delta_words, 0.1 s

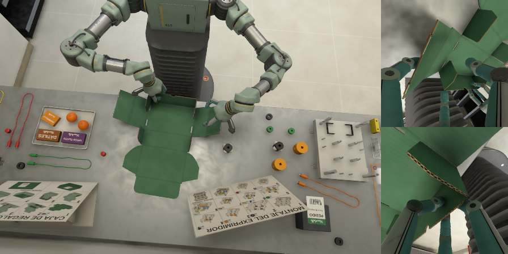R -132 1091 509, 21 98 -2, 10 0 100, 0, tips 0 -8 145, 6 6 145, -5 6 146. L 118 1030 376, -44 89 7, -58 -23 -78, 86, tips 0 51 147, 45 -26 147, -44 -25 147. Base. Camera 1149, 2 95 30, 100 -2 0

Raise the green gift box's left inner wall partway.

R left 2 down 4 near 3 tipaway 0 open 17t500519489i479485483m522484481 L left 41 up 33 away 6 tipright 2 close 1i498501499m500500500 B500500500
